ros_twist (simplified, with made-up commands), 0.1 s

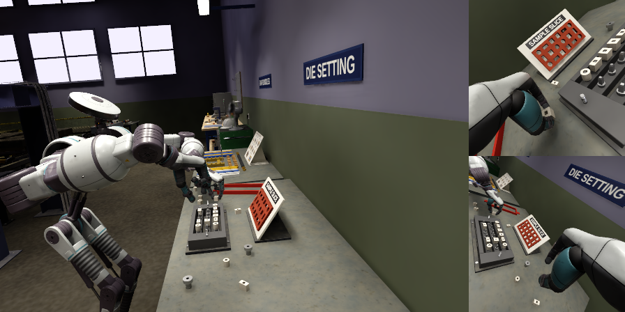R 774 -505 1184, 12 16 -98, 57 79 20, 16, tips 21 33 153, 23 84 155, 9 54 93. L 670 143 927, 4 -1 -100, -99 10 -4, 8, tips 21 -37 153, 24 -76 154, 9 -55 82. Base. Camera 1060 -1370 1497, -17 96 -22, 98 16 -8

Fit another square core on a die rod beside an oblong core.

right_twist: {linear: {x: 0.000, y: 0.000, z: 0.000}, angular: {x: 0.00, y: 0.00, z: 0.00}}
right_gripper: {position: 0.016}
right_thumb: {thumb_x: 0.000, thumb_y: 0.000, thumb_z: 0.000}
right_index: {index_x: 0.000, index_y: 0.000, index_z: 0.000}
right_middle: {middle_x: 0.000, middle_y: 0.000, middle_z: 0.000}
left_twist: {linear: {x: -0.019, y: -0.180, z: 0.145}, angular: {x: -0.01, y: 0.02, z: 0.29}}
left_gripper: {position: 0.000}
left_thumb: {thumb_x: 0.000, thumb_y: 0.000, thumb_z: 0.000}
left_index: {index_x: 0.000, index_y: 0.000, index_z: 0.000}
left_middle: {middle_x: 0.000, middle_y: 0.000, middle_z: -0.009}
cmd_vel: {linear: {x: 0.000, y: 0.000}, angular: {z: 0.00}}
